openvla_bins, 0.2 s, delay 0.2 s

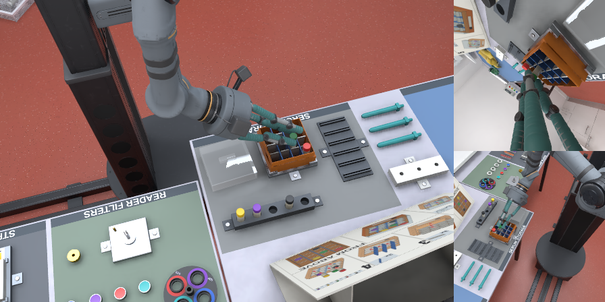R 143 -38 1011, 85 23 47, -52 51 69, 21. Camera 924, -6 -54 -84

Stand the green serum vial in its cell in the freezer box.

128 130 132 128 128 128 35
